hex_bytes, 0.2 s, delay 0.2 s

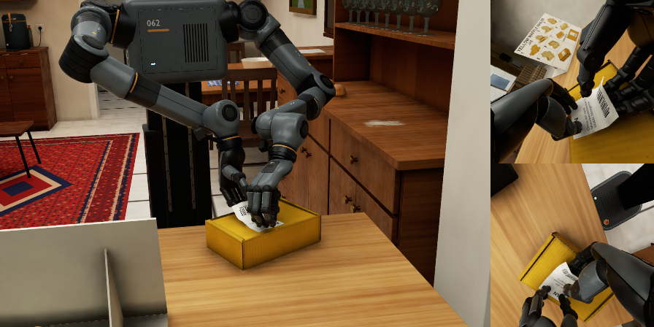R -11 480 1214, 51 49 -71, -29 87 40, 20, tips 16 29 123, 25 65 125, 6 65 124, -14 66 121. L 38 500 1156, 9 98 -15, 65 5 76, 24, tips 17 -26 123, 25 -67 125, 6 -67 124, -14 -67 121. Base. Camera 589, -1 30 95, 100 3 0

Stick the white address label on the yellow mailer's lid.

80486771B800800800CAB800800800800800800800800800800800800800800800800800800BFC800800800800800800800800800800800800800800800
